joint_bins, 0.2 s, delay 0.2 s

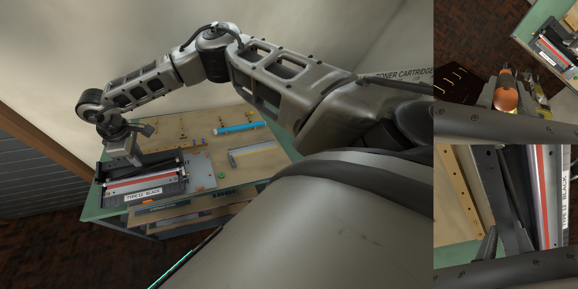R joints 92 8 -108 78 -85 73 3, 471 -1 94, 1 -1 -100, -91 42 -1, 30. L joints 122 61 -87 115 -62 110 -120, 337 249 370, 0 0 -100, 1 -100 0, 33. Torso joints 471. Base. Head -38 51. Camera 101 -46 498, 50 -38 -78, -61 -79 0

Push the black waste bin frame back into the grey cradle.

128 128 128 128 128 128 128 43 128 128 128 128 128 128 128 1 128 128 128 128 128 128
